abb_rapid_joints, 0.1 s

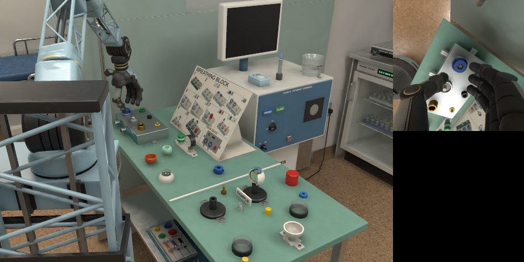R joints -6 53 -14 82 13 41 22, 874 -51 114, 11 -6 -99, 83 -55 12, 45, tips 0 -35 176, 30 32 178, 0 33 178, -30 33 178. Torso joints 618. Base. Camera -779 -287 790, 89 -4 -45, -5 -100 0
MoveAbsJ [-6.4,52.7,-14.4,81.5,13.1,40.7,22.1], vmax, fine, tool0;
g_MoveTo 45.4;
Set_thumb [0.0,-35.4,175.8];
Set_index [30.3,32.3,178.4];
Set_middle [0.0,33.4,178.2];
Set_ring [-30.3,32.5,178.1];
Set_torso [618.4];
Set_base [0.0,0.0,0.0];

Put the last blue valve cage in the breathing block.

MoveAbsJ [-4.2,48.1,-14.2,88.0,12.7,38.9,19.2], vmax, fine, tool0;
g_MoveTo 45.6;
Set_thumb [0.0,-35.7,175.6];
Set_index [30.3,32.8,178.5];
Set_middle [0.0,32.6,178.2];
Set_ring [-30.3,33.0,178.2];
Set_base [0.2,0.0,0.0];
